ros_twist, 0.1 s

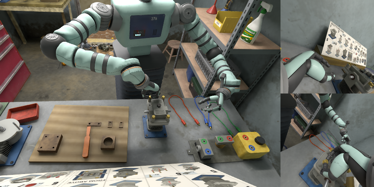R 443 -81 159, -1 -1 -100, 13 99 -2, 3, tips 15 27 90, 15 50 92, 5 36 62. L 541 135 157, -20 -95 -26, -98 21 0, 12, tips 13 -22 104, 13 -56 105, 5 -37 62. Base. Camera 871 -292 678, -65 24 -72, 29 96 6

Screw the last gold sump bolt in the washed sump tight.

right_twist: {linear: {x: -0.003, y: -0.006, z: -0.003}, angular: {x: -0.03, y: 0.02, z: -1.94}}
right_gripper: {position: 0.000}
right_thumb: {thumb_x: 0.003, thumb_y: 0.026, thumb_z: -0.012}
right_index: {index_x: 0.004, index_y: -0.026, index_z: -0.016}
right_middle: {middle_x: 0.005, middle_y: 0.000, middle_z: -0.010}
left_twist: {linear: {x: 0.000, y: 0.000, z: 0.000}, angular: {x: 0.00, y: 0.00, z: 0.00}}
left_gripper: {position: 0.012}
left_thumb: {thumb_x: 0.000, thumb_y: 0.000, thumb_z: 0.000}
left_index: {index_x: 0.000, index_y: 0.000, index_z: 0.000}
left_middle: {middle_x: 0.000, middle_y: 0.000, middle_z: 0.000}
cmd_vel: {linear: {x: 0.000, y: 0.000}, angular: {z: 0.00}}
